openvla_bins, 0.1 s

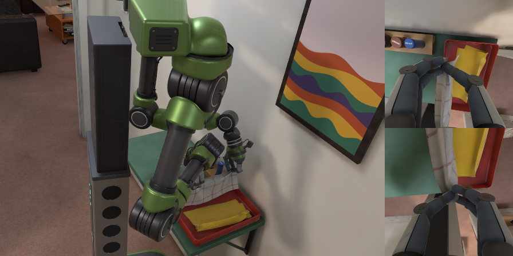R -3 210 1376, -13 82 55, 51 53 -67, 0, tips 0 3 142, 12 15 146, -12 18 144. L 170 175 1473, 0 71 71, 50 61 -61, 0, tips 0 -4 142, 12 -17 144, -12 -17 146. Base. Camera 1929, 13 -82 -56

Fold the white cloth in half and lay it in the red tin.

128 136 132 128 128 128 0 128 128 128 128 128 128 128 128 128 129 137 133 135 127 133 0 128 128 128 128 128 128 128 128 128 128 128 128
